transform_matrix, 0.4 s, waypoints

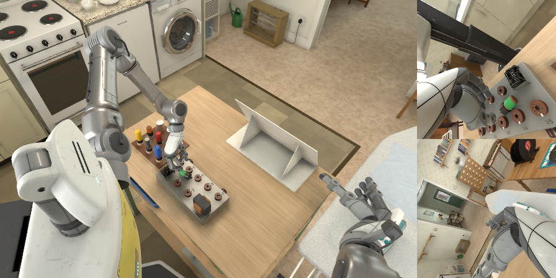R 616 -40 604, 5 99 -10, 89 -9 -44, 104, tips 9 -10 133, 25 112 135, 7 113 135, -11 113 131. L 302 408 145, 40 -24 -88, 70 70 12, 33, tips 15 -26 134, 25 -75 135, 7 -75 135, -11 -43 71. Camera 250 -283 1116, 15 63 -76, 98 -22 1
right matrix: 0.444 0.895 0.053 0.616 0.070 -0.093 0.993 -0.040 0.893 -0.437 -0.104 0.604; gripper: 0.104; thumb: 0.009 -0.010 0.133; index: 0.025 0.112 0.135; middle: 0.007 0.113 0.135; ring: -0.011 0.113 0.131
left matrix: -0.594 0.700 0.397 0.302 0.667 0.704 -0.244 0.408 -0.451 0.120 -0.885 0.145; gripper: 0.033; thumb: 0.015 -0.026 0.134; index: 0.025 -0.075 0.135; middle: 0.007 -0.075 0.135; ring: -0.011 -0.043 0.071

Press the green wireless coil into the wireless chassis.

right matrix: 0.444 0.894 0.053 0.617 0.070 -0.094 0.993 -0.039 0.893 -0.438 -0.104 0.604
left matrix: -0.604 0.688 0.403 0.302 0.654 0.716 -0.244 0.409 -0.457 0.116 -0.882 0.123; thumb: 0.014 -0.025 0.134
